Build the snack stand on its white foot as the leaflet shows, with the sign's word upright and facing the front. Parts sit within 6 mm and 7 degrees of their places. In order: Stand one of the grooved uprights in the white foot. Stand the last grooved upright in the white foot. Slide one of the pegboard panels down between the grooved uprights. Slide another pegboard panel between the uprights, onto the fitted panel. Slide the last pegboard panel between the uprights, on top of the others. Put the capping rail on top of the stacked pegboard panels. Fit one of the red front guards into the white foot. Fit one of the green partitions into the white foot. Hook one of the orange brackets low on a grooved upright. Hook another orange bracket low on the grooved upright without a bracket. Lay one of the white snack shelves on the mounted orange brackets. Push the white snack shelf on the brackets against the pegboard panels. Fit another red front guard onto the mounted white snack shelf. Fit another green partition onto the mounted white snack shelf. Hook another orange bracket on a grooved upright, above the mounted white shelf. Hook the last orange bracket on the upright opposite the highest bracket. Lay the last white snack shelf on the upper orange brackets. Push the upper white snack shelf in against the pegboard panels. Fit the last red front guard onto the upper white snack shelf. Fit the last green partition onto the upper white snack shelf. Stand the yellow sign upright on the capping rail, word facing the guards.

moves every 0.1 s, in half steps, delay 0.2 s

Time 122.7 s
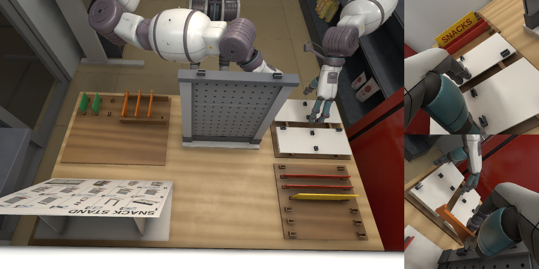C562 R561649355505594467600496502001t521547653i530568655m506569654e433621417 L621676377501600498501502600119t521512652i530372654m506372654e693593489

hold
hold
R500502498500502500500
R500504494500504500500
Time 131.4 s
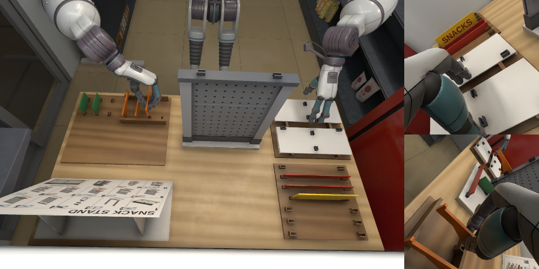C562 R457671371502594465600497498001t522547653i530568654m506568654e367606477 L621676377501600498501502600119t521512652i530372654m506372654e693593489

hold
R502480500
R508458502
R526436506500498498500
R546426511
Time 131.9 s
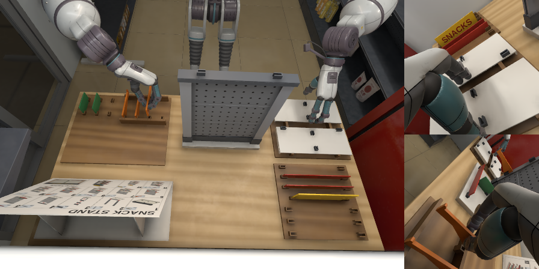C562 R458668371502594465600497498001t522547653i530568654m506568654e366604477 L621676377501600498501502600119t521512652i530372654m506372654e693593489

R566428511
R578440505502498498500
R588454489e533516435
R590466471502498498500e545522423
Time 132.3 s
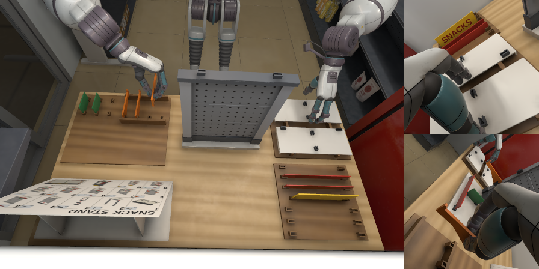C562 R469653373503594465600496499001t522547653i530568654m506568654e369604471 L621676377501600498501502600119t521512652i530372654m506372654e693593489

R587480453502498498500e557528417
R579488441
R561500443
R541508451
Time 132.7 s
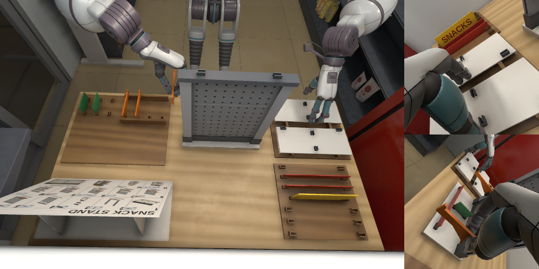C562 R490646364505594467600495501001t522547653i530568654m506568654e380609454 L621676377501600498501502600119t521512652i530372654m506372654e693593489

R521512466
R508516482
R500512492
hold
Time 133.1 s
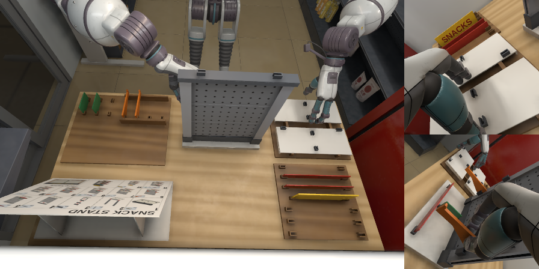C562 R496648356505594467600495501001t522547653i530568654m506568654e387613446 L621676377501600498501502600119t521512652i530372654m506372654e693593489

hold
hold
R500502498
R500506496 L500504500
R502508494
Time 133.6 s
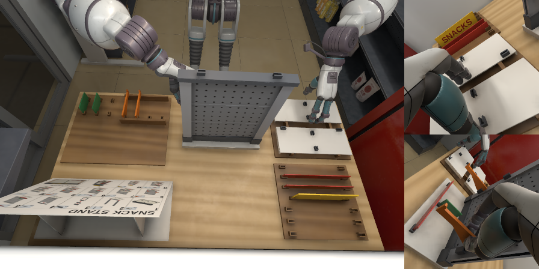C562 R496650355505594467600495501001t522547653i530568654m506568654e387613446 L621676377501600498501502600119t521512652i530372654m506372654e693593489

R502508492 L500506500
R502508494500502498500 L502506500
R500510498 L502510500
R500512500500500500500 L500512500
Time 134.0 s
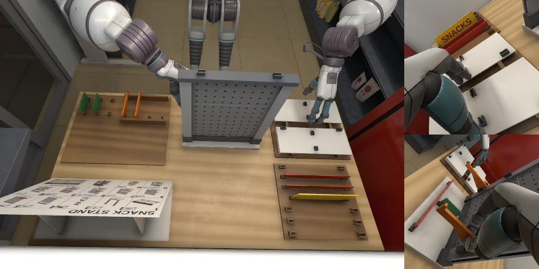C562 R496651354506594467600494500001t522547653i530568654m506568654e388614446 L621678377501600498501502600119t521512652i530372654m506372654e693594489

R500510500 L500512500
R500510500 L500512500
R500510500 L500510500
R500512500 L500512500
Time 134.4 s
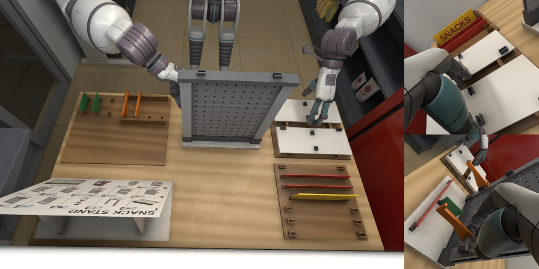C562 R496654354506594467600494500001t522547653i530568654m506568654e388615446 L622680377501600498501502600119t521512652i530372654m506372654e693595489

R500512500 L500512500
R500510500 L500512502
R500510500 L500510500
R500512500 L500510500
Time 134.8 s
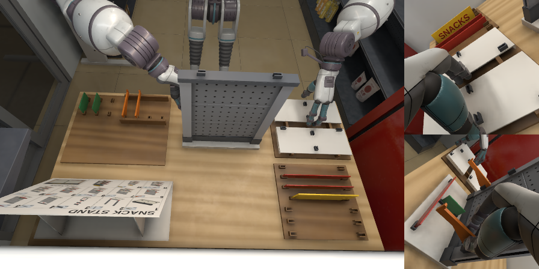C562 R496656354506594467600494500001t522547653i530568654m506568654e388616447 L622683377501600498501502600119t521512652i530372654m506372654e693596489

R500512500 L500508500
R500512498 L500506500
R500510498
R500510500
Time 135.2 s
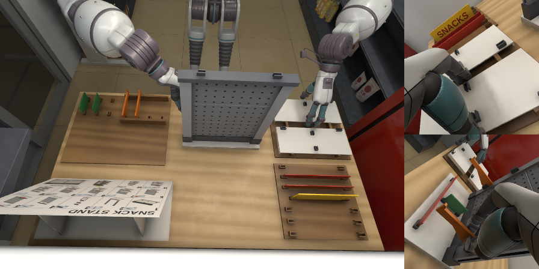C562 R496659354505594467600494500001t522547653i530568654m506568654e389617447 L622684377501600498501502600119t521512652i530372654m506372654e692597489

hold
hold
hold
hold
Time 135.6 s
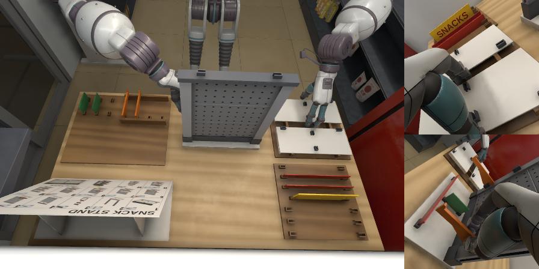C562 R496660354506594467600494500001t522547653i530568654m506568654e389618448 L622684377501600498501502600119t521512652i530372654m506372654e692597489

Rt501510497i500494498m500496498 Lt500495501i500504501m500502500
Rt500502500i500499500m500499500 Lt500492501i500506501m500506500
Rt500499500i500501500m500501500 Lm500509500
Lt500495500i500499500m500505500
Rt500500499i500501500m500501500 Lt500498500i500501500m501500500
Rt500499500i500501500m500501500 Lt500487502i500508501m500503500
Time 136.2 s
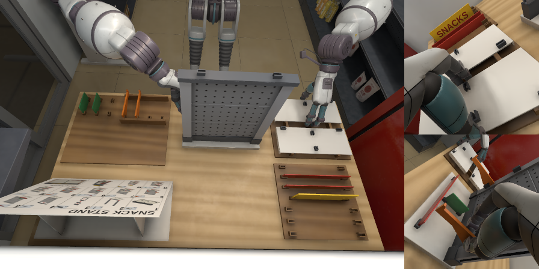C562 R496660354506594467600494500004t522545653i530569654m506569654e389618447 L622685377501600498501502600110t522507653i530376655m506377654e692597489

Rt500496500i500504500m500504500 Lt500477503i499515503m500507501
Rt500493500i500507500m500507500 Lt500471503i499517503m500510501
Rt500495500
Rt500498500 Li500518502m500511500
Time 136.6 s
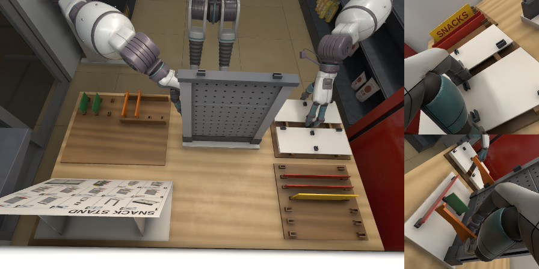C562 R496660354506594467600494500014t521540653i530574654m506575654e389618447 L622684377501600498501502600107t522504654i530377655m506377655e692597489

R500494500 L500494500t501473501
R500480504 L500476500
R500464508 L496452500
R498456510 L486424502
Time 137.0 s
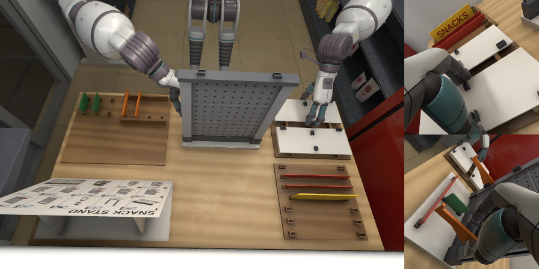C562 R496658354506594467600494500017t521539653i530577655m506577655e388617447 L622682377501600498501502600106t522504654i530378655m506377654e693596489

R494454512e488476498 L474408506
R484454516e480472506 L460402507
R464454521 L448406509
R438460531502500500500 L438410509
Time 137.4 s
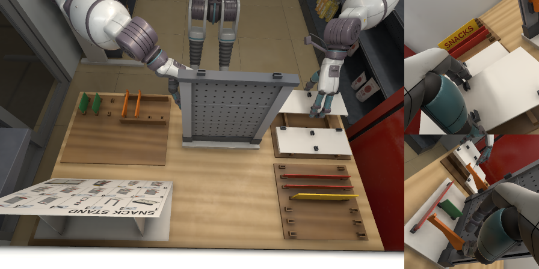C562 R495648357505594466600494500017t521539653i530577655m506577655e385612448 L617664378501600498501502600106t522504653i530378655m506378654e694591489

R417464537 L428416509
R407474537504500500500 L418426509502502500500
R401484534504500502500 L410436509e469532428
R398496526 L404448508504500498500
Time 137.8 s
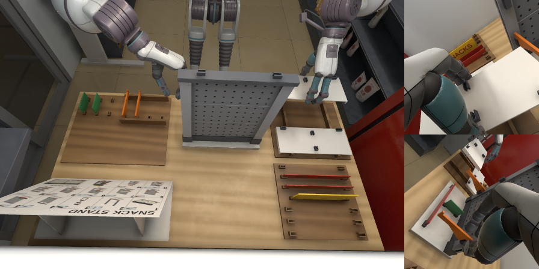C562 R476640365505594468600494500017t521539653i530577655m506577655e375605459 L599645380500600498501502600106t522504653i530378655m506378654e691594481

R396506520504500502500 L398458504504500498500
R396514514e463466561 L392472500504500500500
R396520512504500500500e469466557 L390480498504500500500
R396526512504500502500e475472552 L390492496506500500500
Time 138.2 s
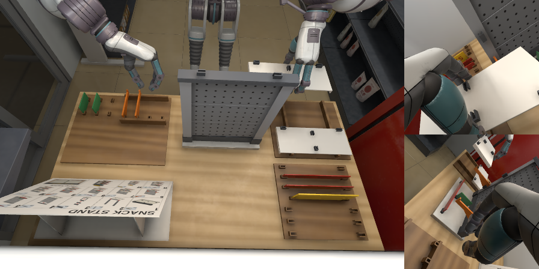C562 R456641369504595469600496500017t521539653i530577655m506577655e365598474 L580637381501600500501500600106t522504653i530378655m506378654e680604462

R398530512504500502500e479476546 L390498492
R400536512 L390510488504502498500
R402538514502500502500 L392518484504502498500e405536418
R402538514502500502500 L396524478504500500500e407530431
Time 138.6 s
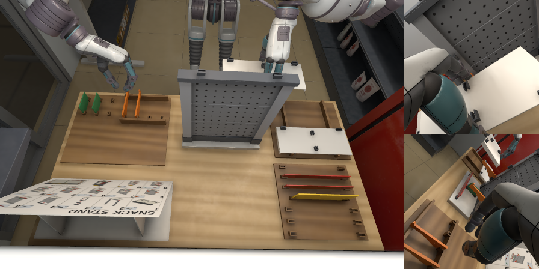C562 R432648372504596471600496500017t521539653i530577655m506577655e360592484 L554638379501600504502496600106t522504653i530378655m506378654e661615440

R404544516 L404534474e413532445
R408554517504500502500 L420544469502500500500e425532459
R416558515 L439546465e444526473
R434562513 L465538467
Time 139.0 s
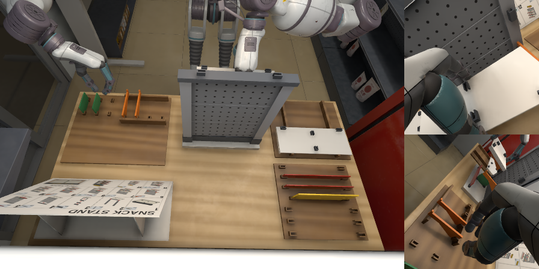C562 R413657375503596473600496500017t521539653i530577655m506577655e358589492 L536645374502600507501493600106t522504653i530378655m506378654e642621428

R454564511 L488530476
R476554506 L500514488
R492538502 L504504498500500502500
R500520502
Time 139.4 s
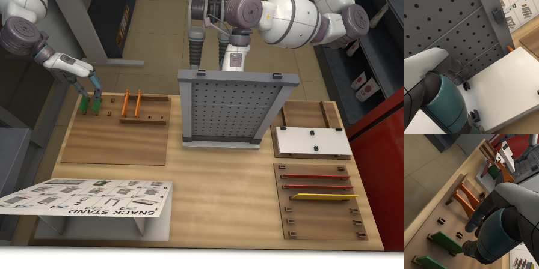C562 R402670377503596473600497500017t521539653i530577655m506577655e358591494 L531651368502600507501493600106t522504653i530378655m506378654e637624426

hold
hold
Ri500499500m500499500
L500500496
Rt500504499i499497499m500498499 L500504494
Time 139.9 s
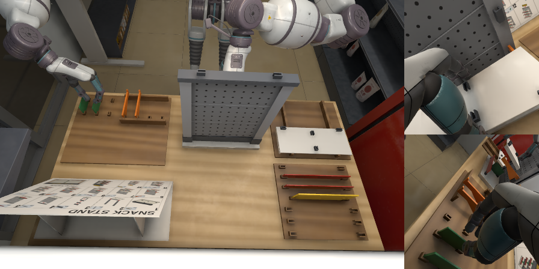C562 R402672378503596473600497500017t521539653i530577655m506577655e358592494 L531651369501600507501493600106t522504653i530378655m506378654e637624426

Rt500501500i499500500m500499500 L500506492500500498500
Rt500501500i500499500m500499500 L500506492
Rt500503499i500497499m500498499 L500506494498500498500
Rt500499501i500501500m500501500 L500508498
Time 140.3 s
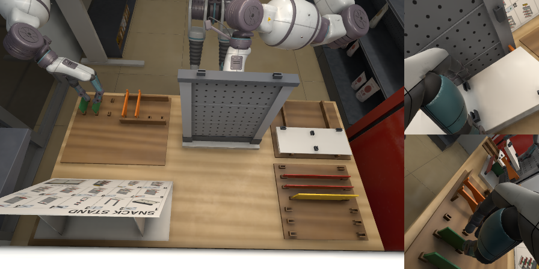C562 R402672378503596473600497500014t521541653i529575654m506575654e358592494 L531653367502600507501493600106t522504653i530378655m506378654e637624426

Rt500499501 L500510500
Ri500502501 L500510502
L500510502
L500510502
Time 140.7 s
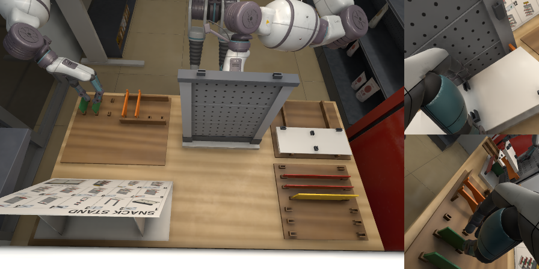C562 R402672378503596473600497500015t521540653i530576654m506576654e358592494 L531655367503600506501494600106t522504653i530378655m506378654e636625427

L500506500
L500502500
hold
hold
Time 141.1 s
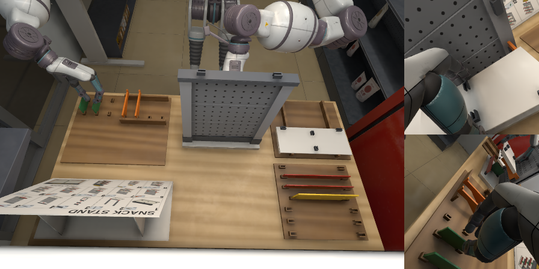C562 R402672378503596473600497500015t521540653i530575655m506576654e358592494 L531656367503600506501494600106t522504653i530378655m506378654e637626427

hold
L500500500t500482502i500511502m500507500
Lt500496501i500503501m500502500
Lt500501500i500499500m500499500
hold
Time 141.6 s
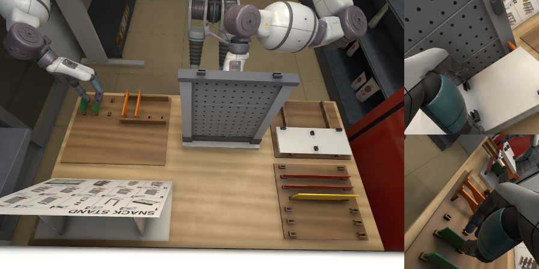C562 R402672378503596473600497500015t521540653i530575655m506576654e358592494 L531656367503600506501494600108t522505653i530377655m506377654e637626427

Lt500500501i500499500m500499500
Li500499500m500499500
Lt500502500i500497500m500496500
Lt500505499i500496499m500495500
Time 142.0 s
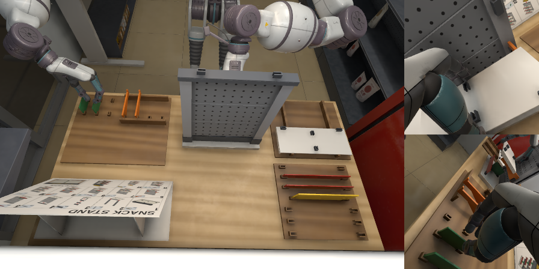C562 R402672378503596473600497500015t521540653i530575655m506576654e358592494 L531656367503600506501494600112t521508654i530375655m506376654e637626427

Lm500497500
Lt500503499i500499500
L500500500498500500500
L500496502492500500500
